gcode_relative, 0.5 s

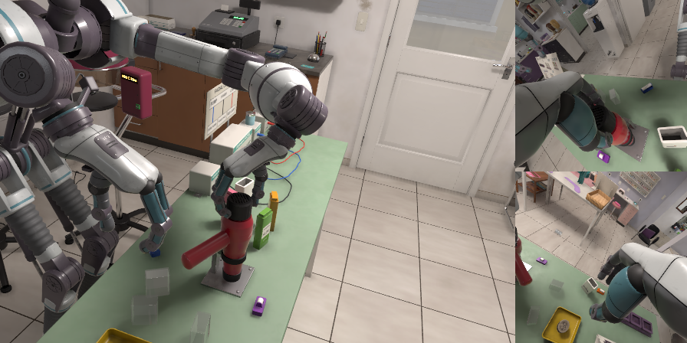R 633 -493 339, 0 0 -100, 100 0 0, 57, tips 21 19 153, 30 97 155, 5 96 155. L 709 -182 226, -1 1 -100, 66 75 0, 56, tips 21 -20 153, 30 -96 155, 6 -97 155. Camera 938 -929 740, -22 85 -48, 94 31 11

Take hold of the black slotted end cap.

T1 G91 G1 X-0.1 Y-0.1 Z0.0
T2 G91 G1 X-1.6 Y-2.1 Z0.0 A-0.2 B-0.1 C44.2 S69.2
T2 M100 (thumb) -0.3 4.8 0.0
T2 M100 (index) 0.1 -4.3 -0.4
T2 M100 (middle) 0.0 -2.7 -1.0
